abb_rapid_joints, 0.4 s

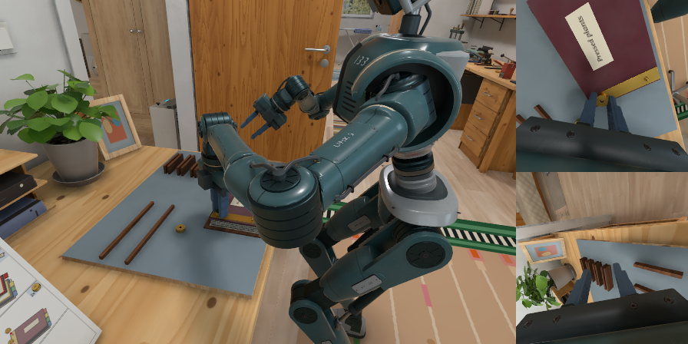R joints 39 35 -55 137 17 -99 -30, 426 -110 898, 70 9 -71, -70 -10 -70, 40. L joints 63 59 -73 117 -104 90 -73, 395 249 828, 0 0 -100, -79 62 0, 20. Torso joints 337. Base. Camera 172 791 1255, 21 -85 -48, -97 -25 3
T_ROB_R: MoveAbsJ [39.3,35.1,-55.3,137.1,17.1,-99.3,-30.4], vmax, fine, tool0;
T_ROB_R: g_MoveTo 40.1;
T_ROB_L: MoveAbsJ [63.4,59.2,-72.9,116.6,-104.3,90.4,-72.9], vmax, fine, tool0;
T_ROB_L: g_MoveTo 19.7;
Set_torso [337.2];
Set_base [0.0,0.0,0.0];

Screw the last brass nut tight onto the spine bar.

T_ROB_L: MoveAbsJ [64.4,59.4,-71.9,117.1,-103.0,91.9,-69.7], vmax, fine, tool0;
T_ROB_L: g_MoveTo 36.9;
Set_base [-0.2,0.0,0.0];
